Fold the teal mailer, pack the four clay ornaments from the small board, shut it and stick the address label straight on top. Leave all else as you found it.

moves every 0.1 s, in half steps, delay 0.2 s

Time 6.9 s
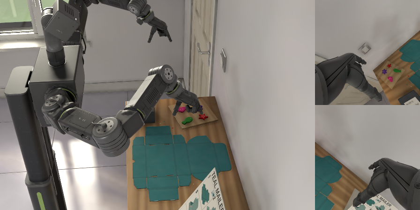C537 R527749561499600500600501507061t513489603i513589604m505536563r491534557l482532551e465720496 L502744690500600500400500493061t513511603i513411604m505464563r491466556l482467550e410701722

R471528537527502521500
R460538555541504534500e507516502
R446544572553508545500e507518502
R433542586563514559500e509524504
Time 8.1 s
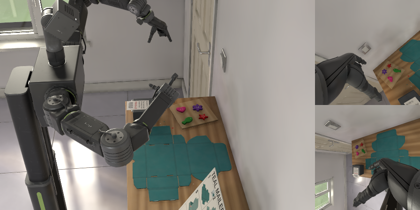C537 R499751604453499588536591520061t513489603i513589604m505537563r491534556l482533551e468734497 L502744690500600500400500493061t513511603i513411604m505464563r491466556l482467550e410701722

R594480529564576677500e508562512
R641518513557586677500e512564521
R670570497548594675500e517564530
R663630482536596675500
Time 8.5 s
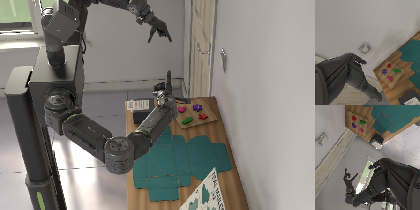C537 R515744610527450582459572557061t513489603i513589604m505537563r491534556l482533551e470743499 L501743690500600500400500493061t513511603i513411604m505464563r491466556l482467550e410701722

R629682469524592676500
R577718463512584673500e507564531
R519732463504576667500e505558532
R466728468498564659500e503556530
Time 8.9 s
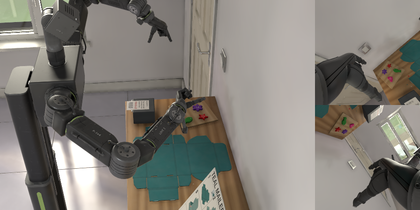C537 R542773605591509541458508590061t513489603i513589604m505537563r491534556l482533551e472754505 L502744690500600500400500493061t513511603i513411604m505464563r491466556l482467550e410701722

R426706475495556647500e500550529
R399672483492544631500e500544527
R388636488490534615500e499538525
R390602492488526597500
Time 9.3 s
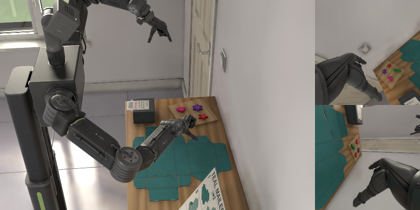C537 R532812600556582512496489599061t513489603i513589604m505537563r491534556l482533551e472764509 L502744690500600500400500493061t513511603i513411604m505464563r491466556l482467550e410701722

R403572497490518580500
R422546497492512560500
R448526498495506539500
R470512498497504520500
